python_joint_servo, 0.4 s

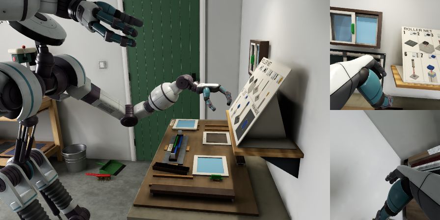R joints 23 128 31 132 -106 76 -2, 610 -323 675, 91 21 -36, 12 -96 -25, 119, tips 21 -14 152, 30 130 154, 6 130 155. L joints 55 36 -8 99 48 -56 39, 871 317 290, 43 -56 -70, -90 -28 -33, 66, tips 21 -15 153, 30 -102 155, 6 -102 154. Torso joints 488. Base. Camera 805 -997 653, -17 94 -28, 99 17 -4
right.servo_j([0.401, 2.240, 0.540, 2.297, -1.858, 1.323, -0.026])
right.gripper.move(0.119)
right.move_thumb(0.021, -0.014, 0.152)
right.move_index(0.030, 0.130, 0.154)
right.move_middle(0.006, 0.130, 0.155)
left.servo_j([0.960, 0.635, -0.134, 1.723, 0.831, -0.982, 0.679])
left.gripper.move(0.066)
left.move_thumb(0.021, -0.015, 0.153)
left.move_index(0.030, -0.102, 0.155)
left.move_middle(0.006, -0.102, 0.154)
torso.move(0.488)
base.move(0.000, 0.000, 0.000)

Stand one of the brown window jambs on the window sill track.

right.servo_j([0.402, 2.238, 0.539, 2.297, -1.858, 1.322, -0.028])
left.servo_j([1.133, 0.605, -0.334, 1.447, 0.865, -1.062, 0.437])
left.move_thumb(0.022, -0.015, 0.153)
left.move_index(0.030, -0.102, 0.154)
left.move_middle(0.006, -0.101, 0.154)
